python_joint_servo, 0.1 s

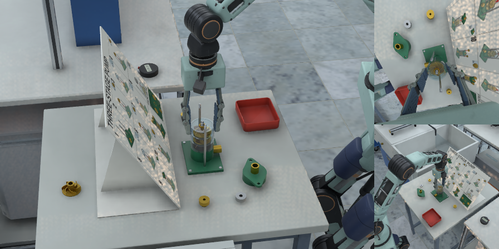R joints -7 34 21 90 -14 59 -71, 525 204 111, 0 0 -100, 97 23 0, 57. Torso joints 367. Base. Camera 462 1404 1059, 7 -78 -62, -100 -8 0
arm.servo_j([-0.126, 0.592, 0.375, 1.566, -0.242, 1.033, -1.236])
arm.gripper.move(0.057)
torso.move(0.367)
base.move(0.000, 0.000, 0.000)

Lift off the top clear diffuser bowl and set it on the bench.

arm.servo_j([-0.125, 0.587, 0.377, 1.563, -0.240, 1.041, -1.237])
arm.gripper.move(0.045)
